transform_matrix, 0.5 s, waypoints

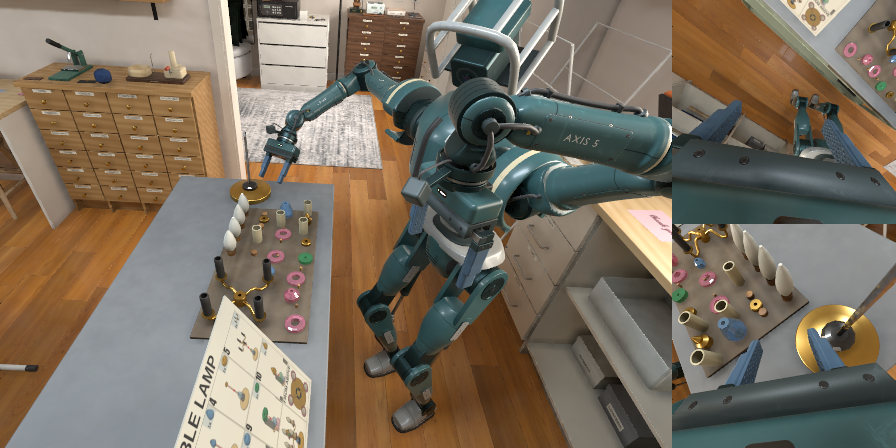R 417 -423 92, 56 44 -70, 62 -78 0, 63. L 370 348 402, 0 0 -100, 0 -100 0, 110. Base. Camera 688 653 763, -34 -71 -62, -92 40 5
right matrix: 0.550 0.622 0.558 0.417 0.439 -0.783 0.440 -0.423 0.710 0.003 -0.704 0.092; gripper: 0.063
left matrix: 1.000 0.001 0.000 0.370 0.001 -1.000 0.000 0.348 0.000 0.000 -1.000 0.402; gripper: 0.110
base: 0.000 0.000 0.000

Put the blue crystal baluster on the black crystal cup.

right matrix: 0.316 0.893 0.320 0.406 0.629 -0.450 0.634 -0.299 0.710 0.001 -0.704 0.095
left matrix: 1.000 0.001 0.001 0.370 0.001 -1.000 0.000 0.348 0.001 0.000 -1.000 0.402
